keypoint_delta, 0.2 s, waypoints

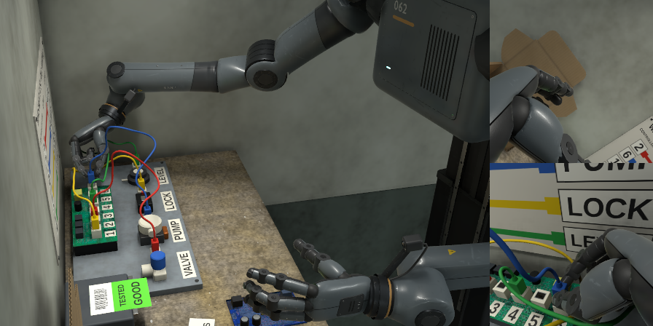R -337 699 1199, 15 75 -65, -96 -4 -27, 0, tips 24 34 124, 25 58 124, 6 44 67, -13 40 60. L 62 570 719, -78 -8 62, 62 4 78, 96, tips 17 13 122, 29 -106 123, 6 -107 125, -18 -107 121. Base. Camera 788, 1 49 87, 100 -2 0

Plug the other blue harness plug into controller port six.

R500505499496501500504502503t504528487i498474486m500500501r500500501 L498500500 B500500500
